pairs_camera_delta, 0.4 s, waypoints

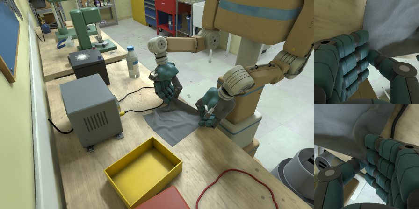R 81 -45 961, 30 88 37, -72 -5 69, 0, tips 0 -12 181, 43 8 184, 14 8 184, -14 8 184, -43 8 184. L 220 49 832, -17 49 85, -76 -62 20, 0, tips 0 13 181, 43 -6 184, 14 -6 184, -14 -6 184, -43 -6 184. Camera 1514, -6 -78 -63

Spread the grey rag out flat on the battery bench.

R: position x=+9 y=-5 z=+6 grip=+20 thumb thumb_x=+0 thumb_y=-14 thumb_z=-1 index index_x=+0 index_y=+19 index_z=-1 middle middle_x=+0 middle_y=+15 middle_z=-1 ring ring_x=+0 ring_y=+15 ring_z=-1 little little_x=+0 little_y=+19 little_z=-1 | L: position x=+0 y=+0 z=+0 thumb thumb_x=+0 thumb_y=-10 thumb_z=-4 index index_x=+0 index_y=+5 index_z=-2 middle middle_x=+0 middle_y=+5 middle_z=-2 ring ring_x=+0 ring_y=+5 ring_z=-2 little little_x=+0 little_y=+5 little_z=-2
